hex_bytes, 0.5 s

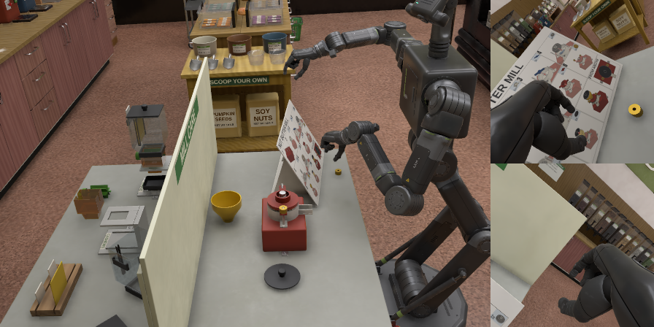R 144 772 2054, -50 87 -3, -86 -50 -4, 22, tips 15 21 124, 15 73 125, 7 43 74, -10 40 66, -22 39 60. L 271 990 1738, -22 96 17, 51 26 -82, 25, tips 15 -19 124, 15 -75 126, 7 -44 74, -10 -40 66, -22 -39 59. Base. Camera 1133, -3 50 86, 100 7 0

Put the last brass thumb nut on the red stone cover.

800800800800800800C52800800800800800800800800800800800800800800800BB5700B865229258DEBE9800800800800800800800800800800800800800800800800800800
